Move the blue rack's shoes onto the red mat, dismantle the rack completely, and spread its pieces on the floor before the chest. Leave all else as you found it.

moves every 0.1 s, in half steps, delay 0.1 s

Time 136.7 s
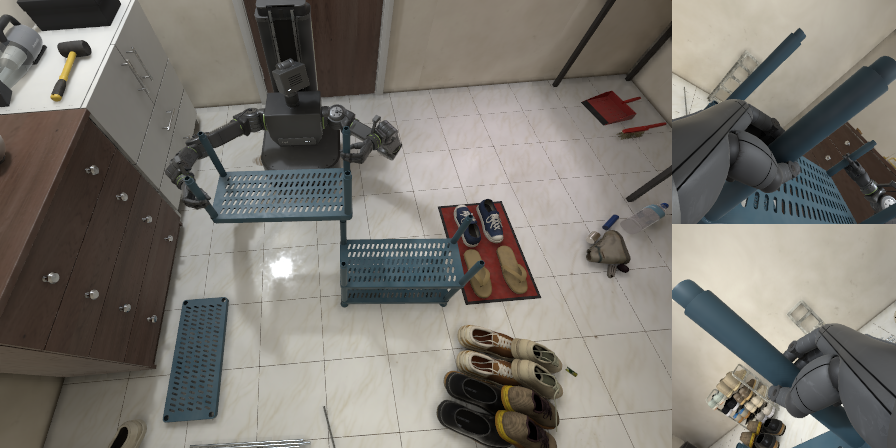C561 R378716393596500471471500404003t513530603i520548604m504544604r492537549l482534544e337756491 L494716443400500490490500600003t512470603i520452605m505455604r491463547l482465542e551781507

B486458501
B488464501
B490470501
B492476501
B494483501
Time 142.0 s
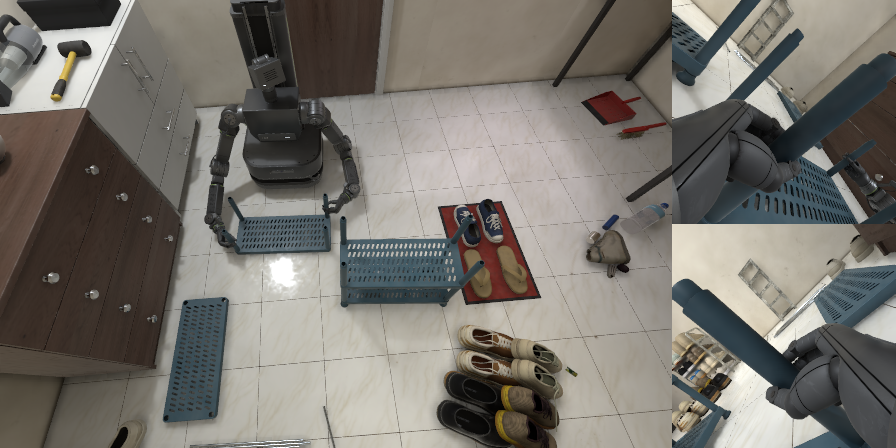C561 R354857421596501472472499404007t514528603i520550604m505545605r492537547l482535542e324834525 L469857472401500489489501599003t514470603i520452604m505456604r491463547l482465542e495841570

Rt499496500i500506500m500507499r500500501l500500501
Rt499488500i501515500m500518499r500500503l500499503
Rt499480501i500518502m500524499r500499503l500498505
Rt499479501i500519501m500522500r500498505l500499504
Rt500488501i499511501m500512501
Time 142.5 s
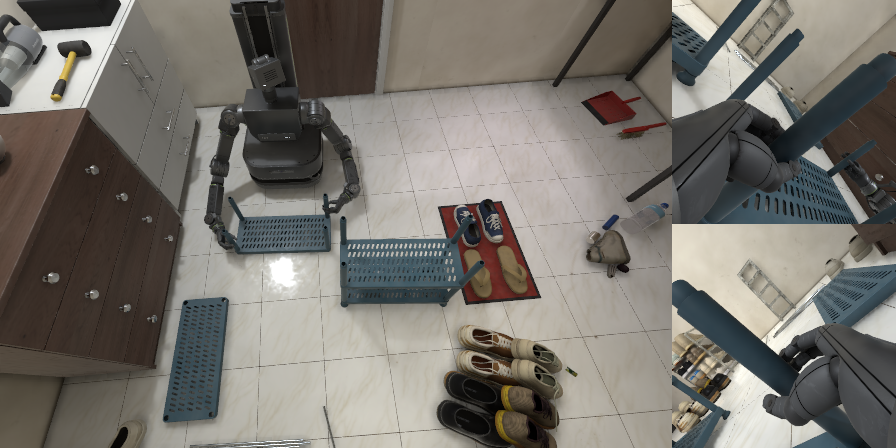C561 R354857421596500472472500404033t513517604i521563605m505562604r492536549l482534545e324834525 L470857472401500489489501599003t514470603i520452604m505456604r491463547l482465542e495841570

Rt500496500i499504500l500500501
Rr500500502l500500501
Rt500501500l500500501
Rr500500502l500500501
Rr500499502l501500502
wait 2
R498498501
R492498502 Lt503469484
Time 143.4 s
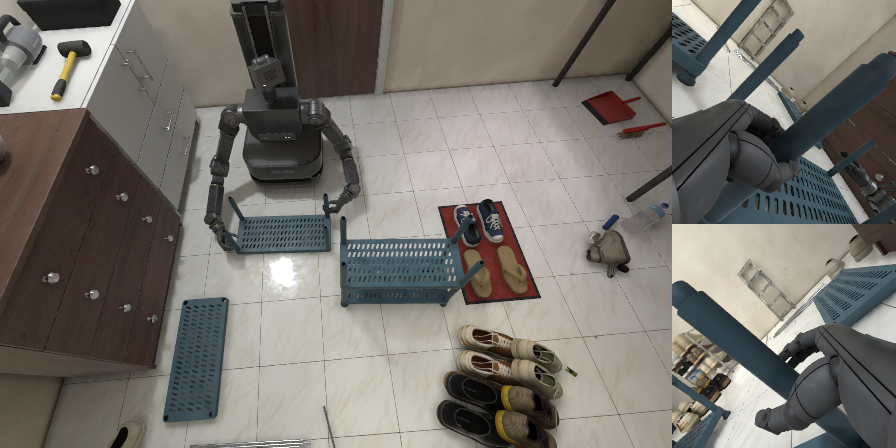C561 R354857421596500472472500404055t513506604i520573605m505574605r492534555l482533550e324834525 L470857472401500489489501599003t514470603i520453604m505456604r491463547l482465542e495841570

R481498506
R451498514
R425498521498498501500e479492507
R422490525494490510500e470484503
R441480526489482522500e465478499
